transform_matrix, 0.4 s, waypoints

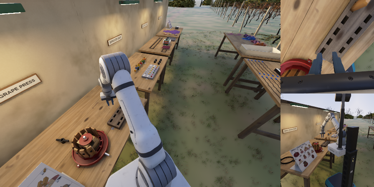R 636 19 196, 0 1 -100, -23 -97 -1, 24. Base. Camera -4 107 844, 64 -38 -67, -50 -86 0
matrix: 0.974 -0.226 0.002 0.636 -0.226 -0.974 0.007 0.019 0.000 -0.007 -1.000 0.196; gripper: 0.024
base: 0.000 0.000 0.000

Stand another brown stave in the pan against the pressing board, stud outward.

matrix: 0.785 -0.620 0.011 0.696 -0.620 -0.785 0.000 -0.071 0.008 -0.007 -1.000 0.198
base: 0.000 0.000 -0.001
